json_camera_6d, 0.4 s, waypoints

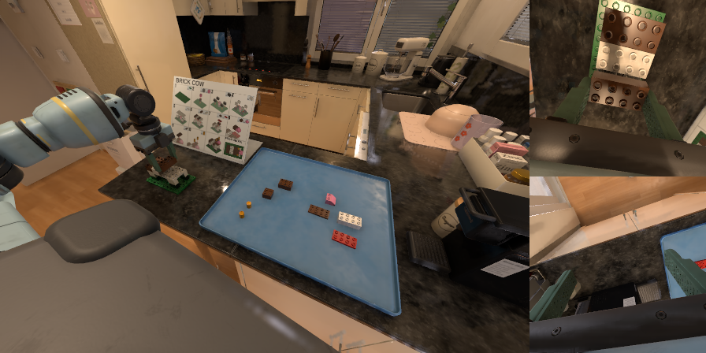R 353 187 118, 0 73 68, -87 -34 36, 110. L -345 -51 615, 0 73 68, 42 -62 66, 62. Base. Head 30 43. Camera 1386, 0 -73 -68
{"right": {"position": [0.353, 0.187, 0.118], "rotation": [-0.495, 0.593, -0.635, -0.869, -0.337, 0.362], "gripper": 0.110}, "left": {"position": [-0.345, -0.051, 0.615], "rotation": [-0.907, -0.287, 0.307, 0.420, -0.619, 0.663], "gripper": 0.062}, "base": [0.000, 0.000, 0.000], "head": [0.518, 0.750]}

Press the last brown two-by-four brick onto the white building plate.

{"right": {"position": [0.353, 0.187, 0.118], "rotation": [-0.495, 0.593, -0.635, -0.869, -0.337, 0.362], "gripper": 0.110}, "left": {"position": [-0.345, -0.038, 0.627], "rotation": [-0.908, -0.288, 0.306, 0.420, -0.622, 0.661], "gripper": 0.052}, "base": [0.000, 0.000, 0.000], "head": [0.517, 0.750]}
